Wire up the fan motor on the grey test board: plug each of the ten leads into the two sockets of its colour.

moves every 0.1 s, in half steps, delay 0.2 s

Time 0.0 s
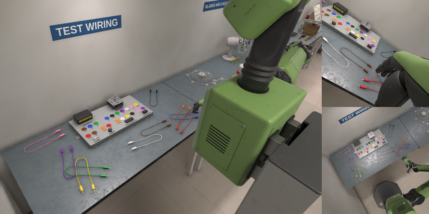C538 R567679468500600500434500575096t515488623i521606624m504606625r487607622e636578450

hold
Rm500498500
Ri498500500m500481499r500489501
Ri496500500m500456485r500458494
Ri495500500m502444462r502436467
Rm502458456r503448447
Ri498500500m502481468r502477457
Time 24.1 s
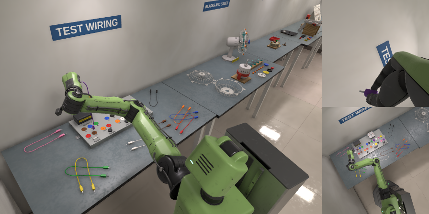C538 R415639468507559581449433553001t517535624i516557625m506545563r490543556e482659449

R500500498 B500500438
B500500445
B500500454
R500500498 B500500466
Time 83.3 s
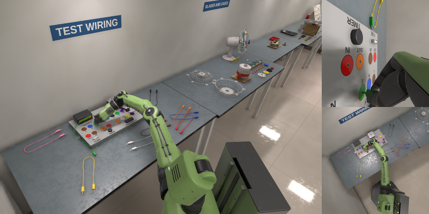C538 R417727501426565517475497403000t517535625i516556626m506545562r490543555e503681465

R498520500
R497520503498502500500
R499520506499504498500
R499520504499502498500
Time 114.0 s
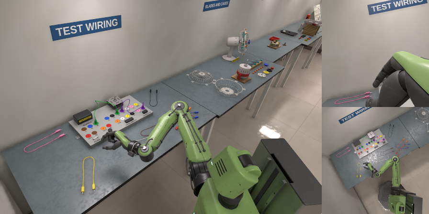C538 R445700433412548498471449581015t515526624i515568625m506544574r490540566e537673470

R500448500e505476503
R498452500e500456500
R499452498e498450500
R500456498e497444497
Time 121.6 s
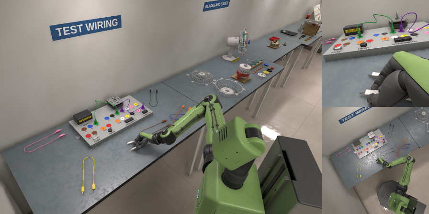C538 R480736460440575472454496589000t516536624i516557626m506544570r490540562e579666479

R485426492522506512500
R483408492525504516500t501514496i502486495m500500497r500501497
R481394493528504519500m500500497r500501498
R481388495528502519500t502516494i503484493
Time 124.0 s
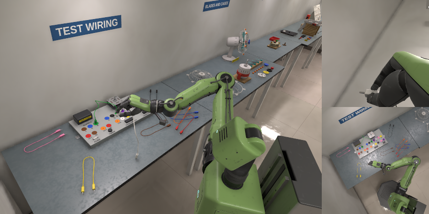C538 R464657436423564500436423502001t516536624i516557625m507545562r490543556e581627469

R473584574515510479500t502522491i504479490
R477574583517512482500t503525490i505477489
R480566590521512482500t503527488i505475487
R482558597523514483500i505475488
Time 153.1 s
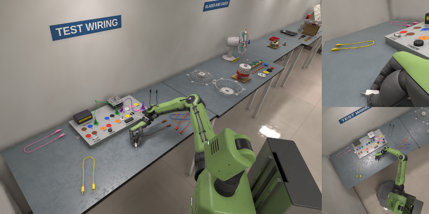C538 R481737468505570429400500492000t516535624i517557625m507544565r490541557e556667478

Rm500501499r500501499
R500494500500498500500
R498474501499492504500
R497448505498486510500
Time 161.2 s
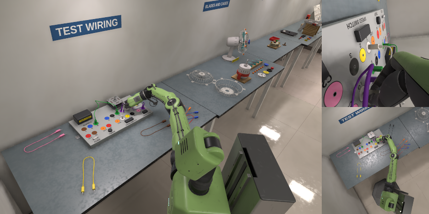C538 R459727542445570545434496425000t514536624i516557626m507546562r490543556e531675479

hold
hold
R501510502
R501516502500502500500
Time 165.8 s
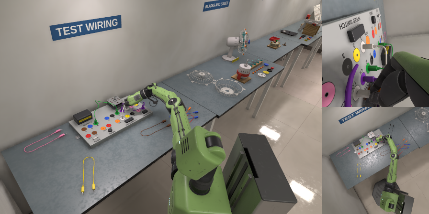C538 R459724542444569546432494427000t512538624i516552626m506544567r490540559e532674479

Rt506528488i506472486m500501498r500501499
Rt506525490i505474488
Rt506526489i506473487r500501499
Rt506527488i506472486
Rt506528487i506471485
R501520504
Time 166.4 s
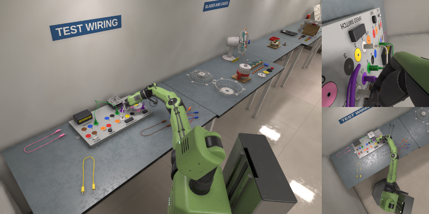C538 R459724543444569546432494427000t512538624i516552626m506545564r490543556e532675479

R501520502500498498500
R502520499500496498500t506527489i506473487m500501499
R503522497t505521492i504478490
Rt504516495i503484494m500500501r500500501
R502524500t505515495m500499503r500499502
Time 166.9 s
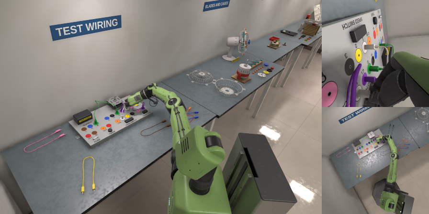C538 R459724542443569545434494425000t512538624i516552626m506545563r490543556e532674479

R503524503t505517494i503483493
R501526502497502497500t504518494i502482493r500499502
R500526502t504520493i502481492
R500524502i504479491
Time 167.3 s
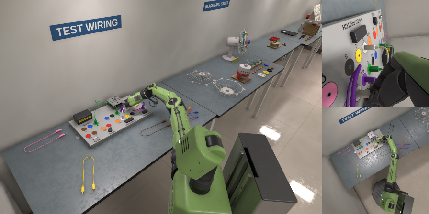C538 R459724542443569546433494426000t512538625i516552626m506544566r490542558e532674479

Rt505522492i504479491
Rt505523491i503478490r500501499
R501524502498500500500t505524490i504477489m500500499
Rt506525490i505476489
Rt506526489i505475488
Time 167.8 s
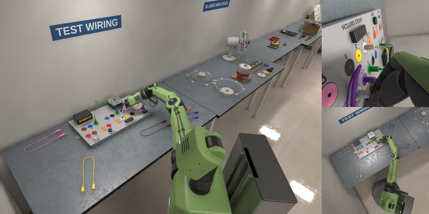C538 R459724542444569546433494426000t512538625i517552626m506544566r490542559e532674479

R501522502
R500512502499498498500t505517493i503483493m500500502r500499501
R499502504498498500500t504501498i500501498m500499506r500499505
R499500504t503490500i498514500m500500506
Rt502488500i498516499m500500506r500499506
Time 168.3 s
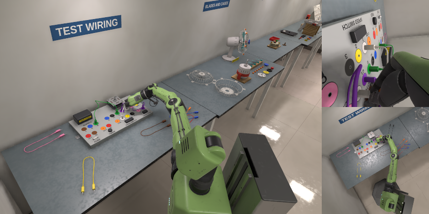C538 R459724542443569545434494425000t512538624i517552626m506544565r490542558e532675479

Rt501487500i498516499m500499504r500499504
R503494497500498500500t500494500i499507500m500500502r500499503
R512484493496492499500t499499500i499501500m500500501
R522468485490486500500i500498501
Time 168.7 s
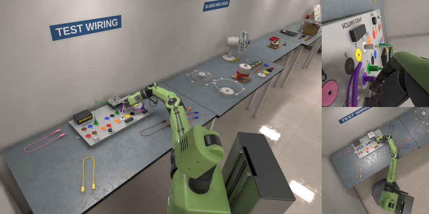C538 R459724543443569544434493425013t515527624i516567625m506544573r490540565e532675479

R532442477485482502500t500501500m500500501
R537424474484480504500
R528444480489486503500
R511474490495494503500
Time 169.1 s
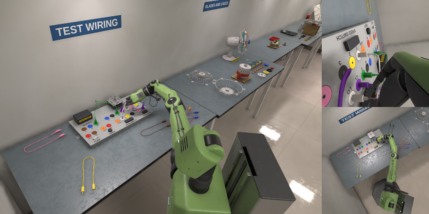C538 R464717539439571534441487420015t515526624i515568626m506543574r490540566e531673479

R501492496
R496490493496500501500
R482462475478502499500
R465434450458504494500
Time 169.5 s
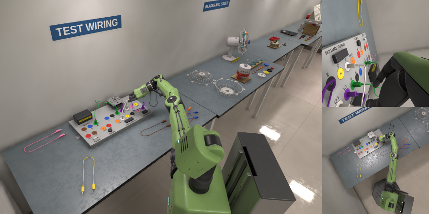C538 R467709537435571526447482417015t515526624i515568626m506543574r490540566e530671479

R458436430448502487500
R457452417444498484500
R456470411445496480500
R458482405447494474500
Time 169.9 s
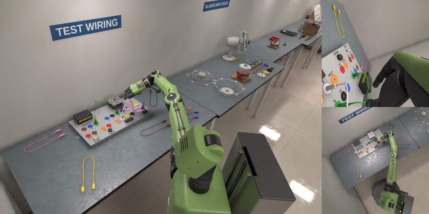C538 R461698526439579507444463426015t515526624i515568626m506543574r490540566e529666478

R459488401449494471500
R458490397452496468500
R454492394453500464500
R451492391456504462500
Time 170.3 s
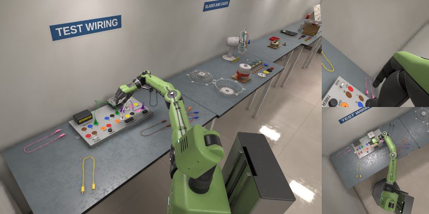C538 R452694504455585471438448442015t515526624i515568626m506543574r490540566e528662478

R451492389458508461500
R452494387462512462500
R454496394466514463500
R459496399469516466500
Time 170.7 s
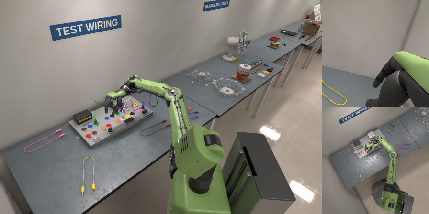C538 R442692479479580444422452461015t515526624i515568626m506543574r490540566e528658477

R467496416474516471500
R475498434481514477500
R486500464489510487500
hold
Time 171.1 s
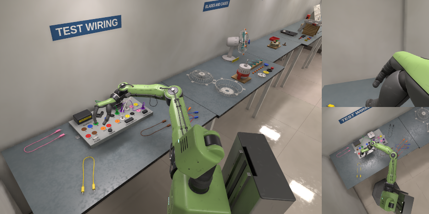C538 R434690457492569428408468479015t515526624i515568626m506543574r490540566e527655477

hold
R500500502
hold
hold
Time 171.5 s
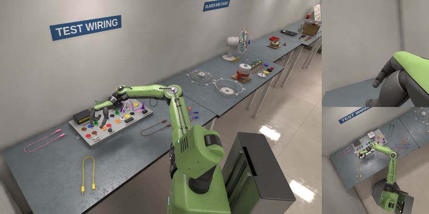C538 R433690452493566425405472485015t515526624i515568626m506543574r490540566e527654476

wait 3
B498500504
B493500517
B485500534
B478499548
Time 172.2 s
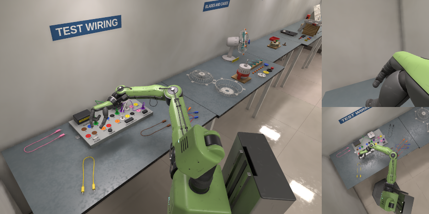C538 R432690451493566425405472484015t515526624i515568626m506543574r490540566e527654476

R503498497 B473499557
B471499561
B472499561
B475499557
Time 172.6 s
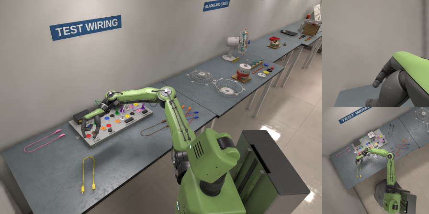C538 R428690431505566425409472469015t515526624i515568626m506543574r490540566e518654472

B480499547
B486499532
B494500515
R499500504
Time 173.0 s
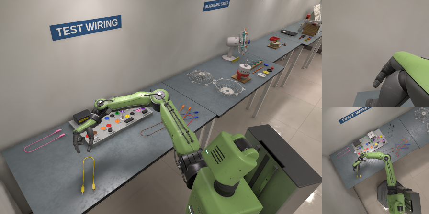C538 R427690410517566427415472455015t515526624i515568626m506543574r490540566e509654464

hold
hold
hold
R507524504500498494500 B500500500
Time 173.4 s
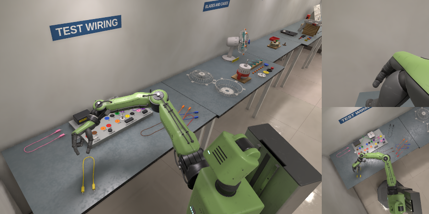C538 R427690409518566427416472454015t515526624i515568626m506543574r490540566e508654463

R511552507501498488500
R514580510502500482500
R517598508505504479500
R515604508507508481500
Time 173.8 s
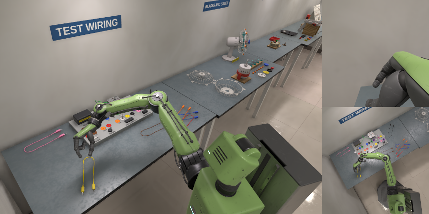C538 R429698410523565428415478453015t515526624i515568626m506543574r490540566e508656463

R513596507508512485500
R506574501505514489500
R500552494503516495500
R495526495502510499500
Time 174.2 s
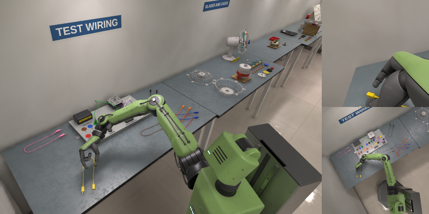C538 R432719412527564428409491459015t515526624i515568626m506543574r490540566e506662464

hold
hold
hold
hold
hold
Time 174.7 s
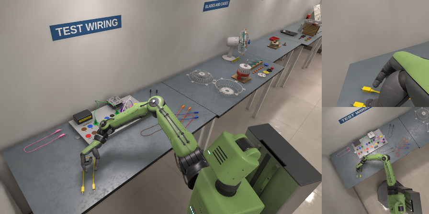C538 R432724411523565428407493464015t515526624i515568626m506543574r490540566e507665465

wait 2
R504508483503500497500
R511520464505502495500
R516532452508504494500
R518538451510506494500
R513538462509508498500
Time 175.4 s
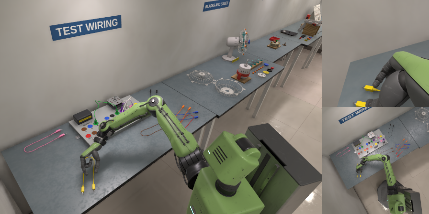C538 R433726407524566429407496464015t515526624i515568626m506543574r490540566e506663464

R510536478508510500500
R505528487506508501500
R504518493504506501500
R501508496
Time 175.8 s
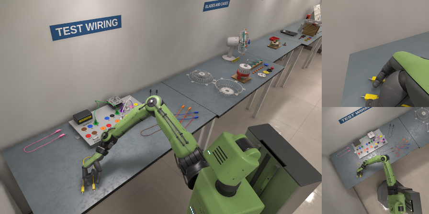C538 R436735399522570432405500470015t515526624i515568626m506543574r490540566e504663463

hold
hold
R500500500t500503500i500495500
R500502500t500504500i500494500
R500502500500502500500i500494500
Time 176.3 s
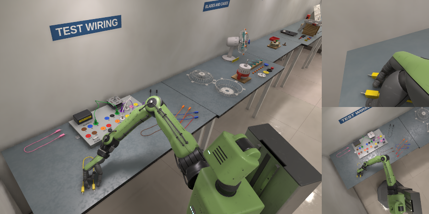C538 R436737398519571433404500473015t515526624i515568626m506543574r490540566e505664463

Rt500504500i501494499
Ri501494499
Rt500504500i501495500
Rt499504500
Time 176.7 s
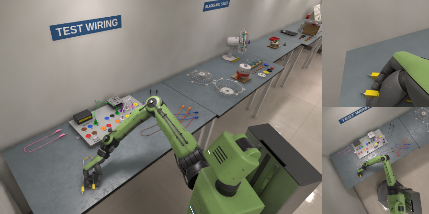C538 R436737398519571432404500473008t515530624i516561626m506543574r490540566e505664463

Rt499504500i500496500
Rt499500500i500496500
Rt500510497i501490496m500500499r500500499
Rt501520492i503481491m500500497r500500497
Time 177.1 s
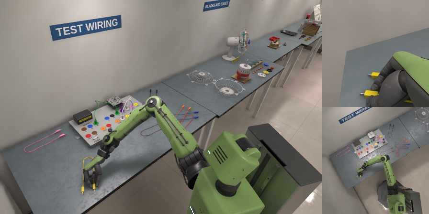C538 R436737398519571432404500473003t516532625i516557626m506543574r490540566e505664463

Rt502525490i504479489
Rt501516494i503487494m500500497r500500497
Rt501511497i502489496m500500497r500500497
R499490498500496502500m500500497
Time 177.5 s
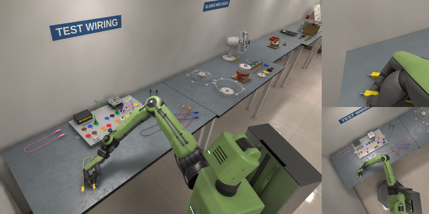C538 R436737398519571432404500473001t516534624i516555625m506544572r490540564e505664463

R498474500495490505500m500500497r500500497
R498452501490482508500m500500497r500500497
R498428501488474514500
R495410503488470522500i502489496m500500497r500501498
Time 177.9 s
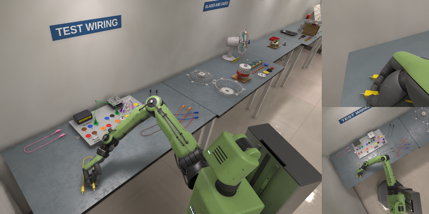C538 R436735398520571432405498470001t515533624i516555625m506544569r490540560e505663463

R494398509491468529500t501513496i502488495m500500497r500501498
R495392513494470533500t501516495i502485494
R494390515495472538500t502519493i503482492m500501498r500501499
R496386517498474541500t502521492i504480491
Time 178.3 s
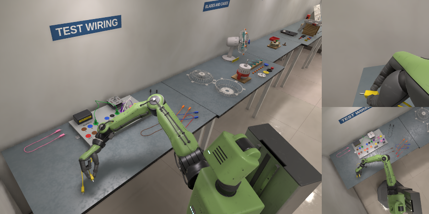C538 R435716399524569432415481451001t515533624i517555625m506544565r490541557e506661464

R495384519501476546500t503524490i505478489r500502499
R495382519504480548500t503526489i505475487
R497380520506484551500m500500499
R497380520505490553500
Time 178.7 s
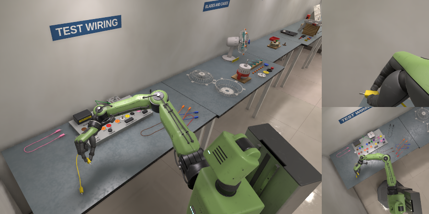C538 R433691403515575435436457436001t515534624i516555625m506545563r490542556e509655464

R497382520507494553500
R495384519511500554500
R491386520511506554500
R485398521510512552500
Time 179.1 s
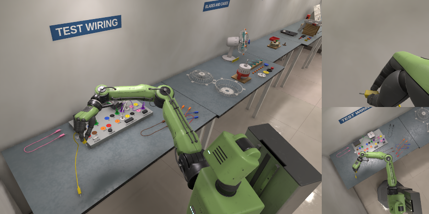C538 R431665408489579440463441428001t515534624i516555625m506545563r490543556e514647463

R478418523511516546500
R474446520510514533500
R478474513505510520500
R486492507501506511500
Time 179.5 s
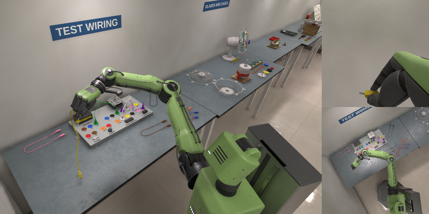C538 R426642414454573450482437424001t515534624i516555625m506545563r490543556e519639462

R493500504t502518493i503482492
Rt502510497i502489496
R500500498
hold
